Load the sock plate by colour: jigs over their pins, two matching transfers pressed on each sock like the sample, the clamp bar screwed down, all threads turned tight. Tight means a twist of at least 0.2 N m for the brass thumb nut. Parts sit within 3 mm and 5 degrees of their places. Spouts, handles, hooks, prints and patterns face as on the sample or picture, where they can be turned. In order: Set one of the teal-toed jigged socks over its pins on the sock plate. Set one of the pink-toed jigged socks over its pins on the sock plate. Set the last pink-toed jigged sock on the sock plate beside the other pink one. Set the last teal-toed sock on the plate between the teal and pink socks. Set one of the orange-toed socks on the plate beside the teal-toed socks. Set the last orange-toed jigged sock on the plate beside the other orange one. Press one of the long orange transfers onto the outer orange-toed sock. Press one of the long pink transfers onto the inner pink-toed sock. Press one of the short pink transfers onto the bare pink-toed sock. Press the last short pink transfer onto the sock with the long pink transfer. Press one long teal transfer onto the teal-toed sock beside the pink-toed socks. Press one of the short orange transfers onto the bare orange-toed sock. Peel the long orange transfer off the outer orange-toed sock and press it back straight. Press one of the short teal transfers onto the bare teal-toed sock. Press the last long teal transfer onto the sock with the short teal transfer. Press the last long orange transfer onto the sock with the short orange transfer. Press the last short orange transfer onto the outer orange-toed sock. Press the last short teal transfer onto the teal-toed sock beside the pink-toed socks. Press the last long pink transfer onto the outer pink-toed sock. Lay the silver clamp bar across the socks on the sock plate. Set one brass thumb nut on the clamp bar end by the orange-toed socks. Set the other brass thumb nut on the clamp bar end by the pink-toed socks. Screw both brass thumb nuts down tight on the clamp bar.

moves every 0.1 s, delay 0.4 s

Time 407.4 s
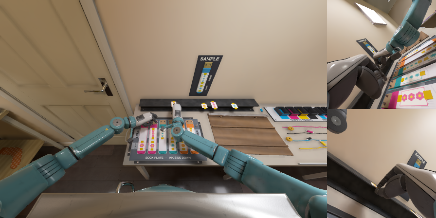C550 R518639370500564576512424564000t515538624i516553626m506544574e567602272 L488640342551581529430559459000t521456580i518452625m506457575e405596265 E500550

R500493503m500500497
R500489504
R500487505
R500483505e505496506
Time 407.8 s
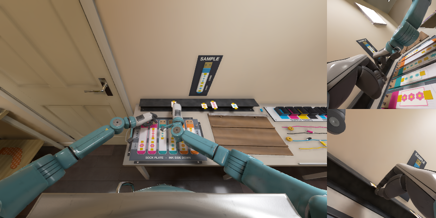C550 R518639370500564576512424564000t515538624i517551626m506544570e567602272 L488640342551581529430559459000t521456580i518452625m506457575e405596265 E500550

R500479504m500501499e508495505
R501478497e511498500
R505482485e516503492
R508490470e522507482 L502500500
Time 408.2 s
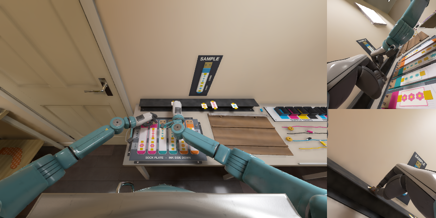C550 R518633372500565576512424564000t515539624i517550625m506544568e568601273 L488640342551581529430559459000t521456580i518452625m506457575e405596265 E500550

R512500457e526509473 L504500501
R514507448501500499500e527510468 L511501501499500502500
R515509445e527508466 L521502502498500504500
R514510447e524505466 L530502503497500506500
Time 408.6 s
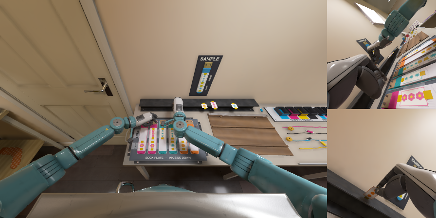C550 R520626368500565576512424564000t515539624i517550625m506545567e573601272 L488640342551581529430559459000t521456580i518452625m506457575e405596264 E500550

R512512450e519503468 L535502504496500507500
R509515460e513503475 L533502503497500506500e515476537
R505516474 L528502503497500505500e520495518
R502516483 L525502502497500504500e524511502
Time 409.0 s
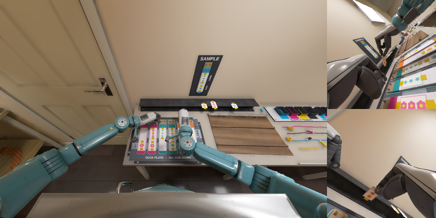C550 R526629344500564577511424564000t515539624i517550625m506545567e587605256 L496641343547584527427554458000t521456580i518452625m506457575e408593272 E500550

R500517487 L525503503497500505500e529517495
R500518488 L529503503497500506500e536518495
R500517490 L529503503497499505500e535513497
R500514490 L522502502498499504500e526506500
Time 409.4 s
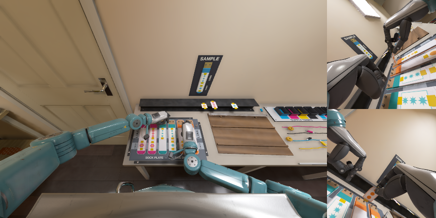C550 R529634332500564577511424564000t515539624i517550625m506545567e590605249 L507642344541588523423547456000t521456580i518452625m506457575e413588282 E500550

R499511491 L512501501499500503500e515502501
R500508492 L504500501499500501500
R500505495 L501500500
R500503498
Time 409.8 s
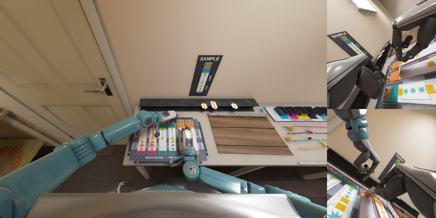C550 R528641327500564577511424564000t515539624i517550625m506545567e589606246 L518643345534592520420540454000t521456580i518452625m506457575e426594281 E500550

hold
R500500499 L500500500
hold
hold
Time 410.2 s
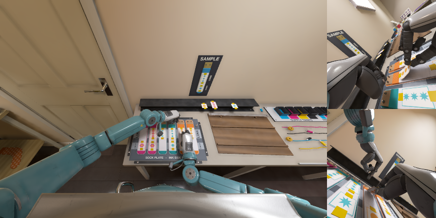C550 R529644324500564577511424564000t515539624i517550625m506545567e589607244 L520643345533593519420538454000t521456580i518452625m506457575e431594281 E500550

hold
L501502497502500498500
R500501500 L501504492503500495500e497509489
R500502499 L502506486505500491500e494513483
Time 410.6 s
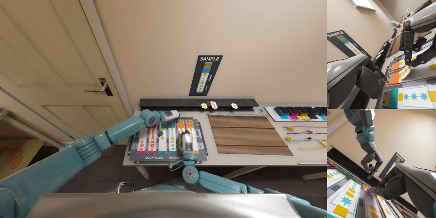C550 R529644324500564577511424564000t515539624i517550625m506545567e589607244 L520643345533593519420538454000t521456580i518452625m506457575e431594281 E500550

R499504498 L503507483507500488500e490510485
R500505497 L502507484507500489500e490505490
R500506497 L501506488505500491500e498511483
R500507498 L501504492503500494500e505514480
